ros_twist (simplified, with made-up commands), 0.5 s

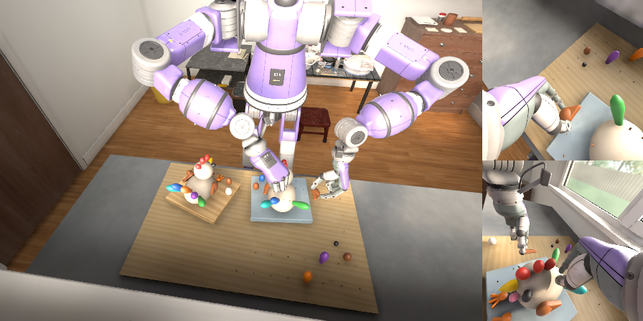R 432 38 135, -7 19 -98, 70 71 9, 0, tips 15 36 124, 16 58 126, 7 44 74, -10 41 66. L 386 174 73, 6 -63 -78, -32 -75 58, 16, tips 15 -25 124, 15 -67 125, 7 -45 62, -10 -43 55. Base. Camera 911 -11 728, -69 -10 -72, -14 99 0

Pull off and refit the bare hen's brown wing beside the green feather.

right_twist: {linear: {x: 0.000, y: 0.000, z: 0.000}, angular: {x: 0.00, y: 0.00, z: 0.00}}
right_gripper: {position: 0.000}
right_thumb: {thumb_x: 0.000, thumb_y: 0.000, thumb_z: 0.000}
right_index: {index_x: 0.000, index_y: 0.000, index_z: 0.000}
right_middle: {middle_x: 0.000, middle_y: 0.000, middle_z: 0.000}
right_ring: {ring_x: 0.000, ring_y: 0.000, ring_z: 0.000}
left_twist: {linear: {x: -0.011, y: -0.040, z: 0.016}, angular: {x: -0.54, y: 0.10, z: 0.40}}
left_gripper: {position: 0.001}
left_thumb: {thumb_x: 0.000, thumb_y: 0.000, thumb_z: 0.000}
left_index: {index_x: 0.000, index_y: 0.000, index_z: 0.000}
left_middle: {middle_x: 0.000, middle_y: 0.000, middle_z: 0.000}
left_ring: {ring_x: 0.000, ring_y: 0.000, ring_z: 0.000}
cmd_vel: {linear: {x: 0.000, y: 0.000}, angular: {z: 0.000}}
